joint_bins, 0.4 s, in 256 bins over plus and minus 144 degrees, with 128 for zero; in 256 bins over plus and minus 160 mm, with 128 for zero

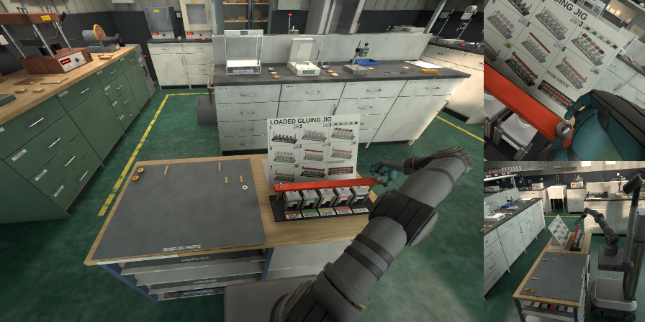R joints 55 52 -11 45 47 80 -64, 429 -408 124, -3 25 -97, 100 -1 -3, 19, tips 12 17 92, 14 60 92, 5 37 54. Torso joints 373. Base. Camera 23 149 632, 74 -8 -67, -10 -99 0

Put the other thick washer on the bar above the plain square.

128 128 128 126 128 129 129 65 129 129 128 128 128 128 128 128 131 128 128 128 128
